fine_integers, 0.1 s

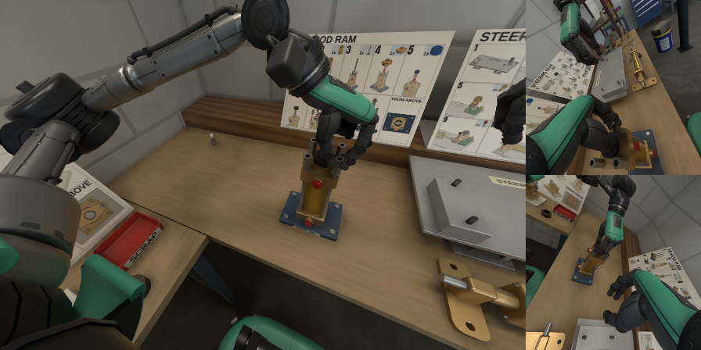R 442 -183 1121, 1 0 -100, 34 94 1, 26, tips 14 26 124, 24 67 125, 6 67 125, -10 40 66, -21 39 59. L 413 23 1052, -2 -6 -100, -33 94 -5, 5, tips 14 -37 124, 24 -56 126, 5 -57 125, -10 -43 56, -22 -42 51. Base. Head 24 36. Camera 154 36 1256, 63 33 -71, 40 -91 -7
44155,-18288,112092,5320,30820,44,2578,1449,2647,12405,2367,6705,12524,622,6745,12494,-993,4019,6592,-2106,3865,5925,41318,2317,105178,5232,-30678,892,455,1424,-3683,12392,2400,-5578,12616,527,-5698,12455,-1005,-4260,5582,-2189,-4195,5083,0,0,0,4204,6297

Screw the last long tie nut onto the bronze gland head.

44146,-18303,112095,5320,30820,42,2579,1462,2639,12404,2365,6709,12522,620,6749,12491,-1030,3952,6543,-2070,3863,5921,41334,2297,104645,5221,-30612,1035,0,1633,-4875,11997,2251,-4751,12289,541,-5282,12256,-1010,-4236,5609,-2153,-4194,5078,0,2,1,4204,6288
